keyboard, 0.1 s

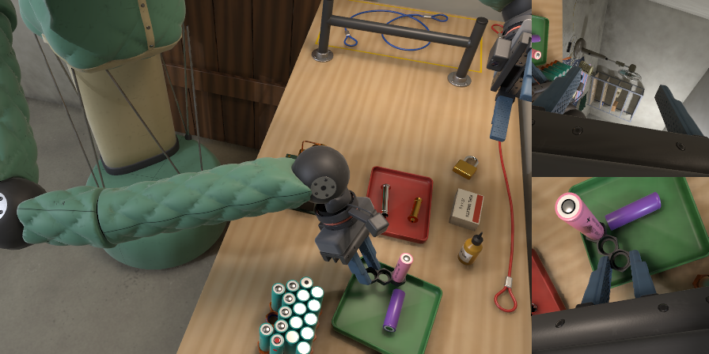R 178 737 407, 44 84 -32, -58 -1 -82, 24. L 342 455 494, -35 25 -90, -5 -97 -25, 92. Camera 777, 0 77 64, 100 0 0

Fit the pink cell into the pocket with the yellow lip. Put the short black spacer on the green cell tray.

R> f5 x24
